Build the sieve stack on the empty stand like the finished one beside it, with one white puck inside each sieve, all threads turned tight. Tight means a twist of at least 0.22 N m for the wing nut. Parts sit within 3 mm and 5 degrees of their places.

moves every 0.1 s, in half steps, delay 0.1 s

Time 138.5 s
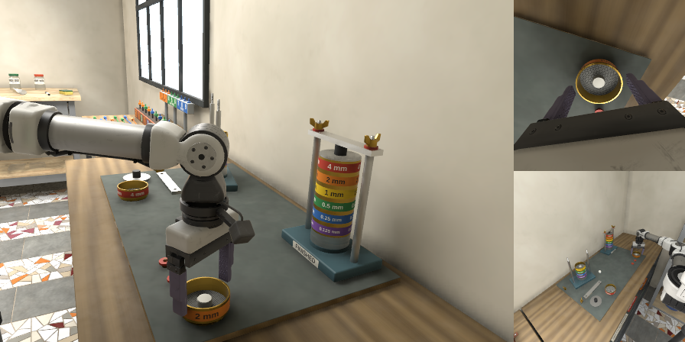C518 R484595370500600500444500417094e394528377

hold
hold
R500500500500500500460
R500500500500500500460
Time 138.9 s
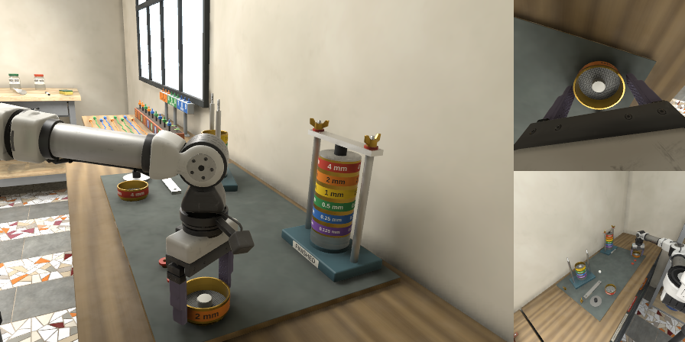C518 R484597370500600500444500417094e394529377

R500500500500500500460
R500500500500500500460
R501498498500500500490
R501498498500500500490
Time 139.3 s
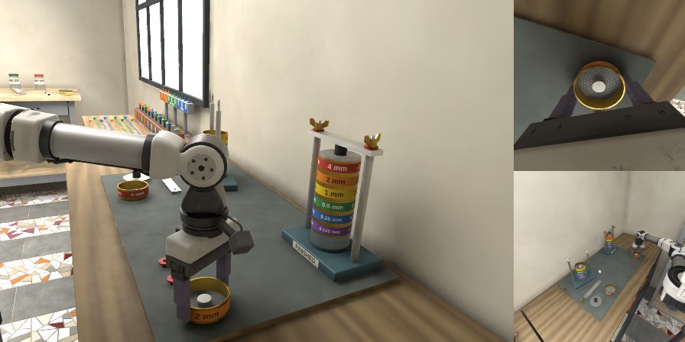C518 R484598370500600500444500417080e394529377

R500500500500500500490
hold
R500500500
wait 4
R499484502
R498464506
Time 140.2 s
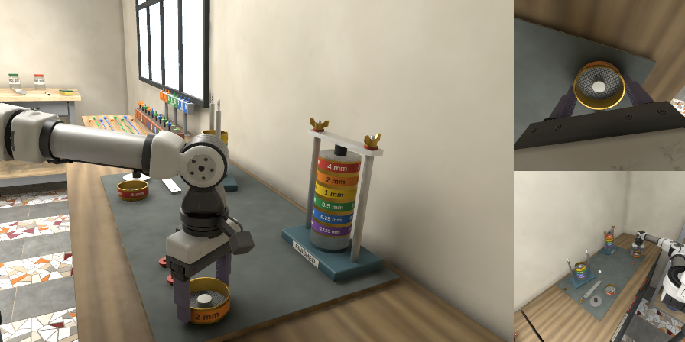C518 R484597370500600500444500417080e395529377

R493440525
R487430548
R480436578
R474456595
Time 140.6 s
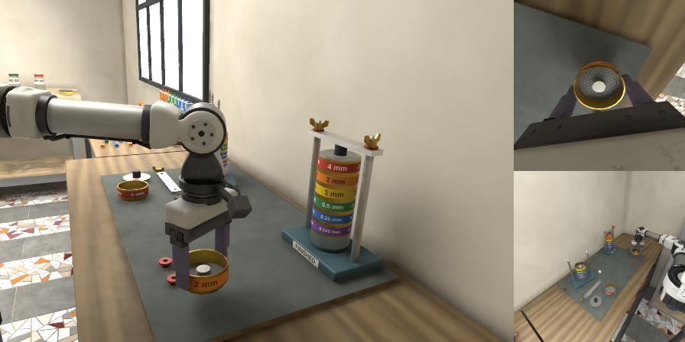C518 R483585377500600500444500417080e393524376

R472470605
R472476607
R469478608
R469478608
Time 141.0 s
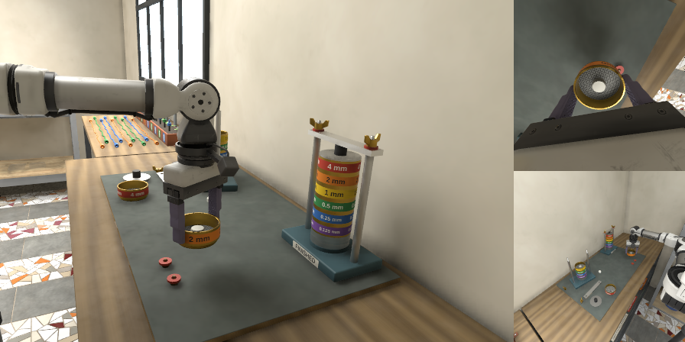C518 R477579398500600500444500417080e390518375

R471478609
R471478609
R471478609
R471478609
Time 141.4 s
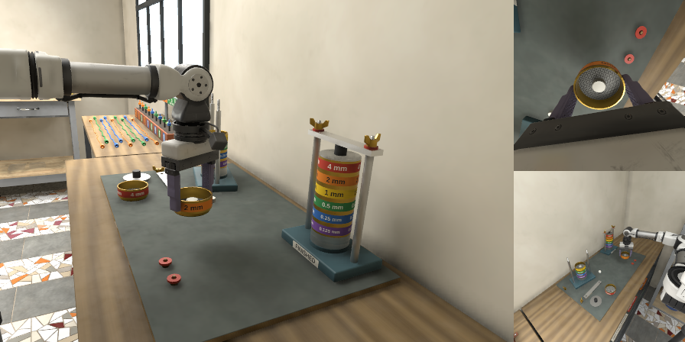C518 R471575420500600500444500417080e391514377

R472478607
R472478607
R472478607
R469478608
